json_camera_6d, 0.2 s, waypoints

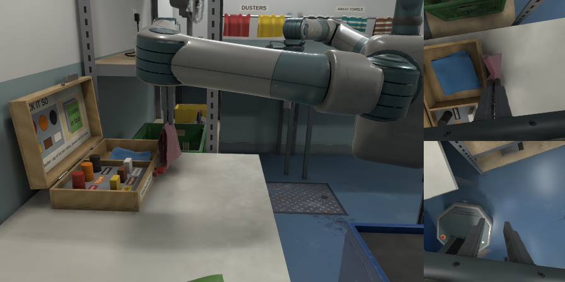R 278 -133 1294, -2 95 31, 47 -26 84, 40. L -130 -62 1085, -1 95 30, 100 2 -3, 4. Base. Camera 426, 1 -95 -31
{"right": {"position": [0.278, -0.133, 1.294], "rotation": [-0.884, -0.156, 0.441, 0.467, -0.263, 0.844], "gripper": 0.040}, "left": {"position": [-0.130, -0.062, 1.085], "rotation": [0.040, -0.304, 0.952, 0.999, 0.022, -0.035], "gripper": 0.004}, "base": [0.000, 0.000, 0.000]}

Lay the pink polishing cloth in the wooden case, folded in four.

{"right": {"position": [0.278, -0.133, 1.294], "rotation": [-0.884, -0.155, 0.441, 0.467, -0.263, 0.844], "gripper": 0.040}, "left": {"position": [-0.157, -0.055, 1.088], "rotation": [0.031, -0.308, 0.951, 0.999, 0.036, -0.021], "gripper": 0.004}, "base": [0.000, 0.000, 0.000]}
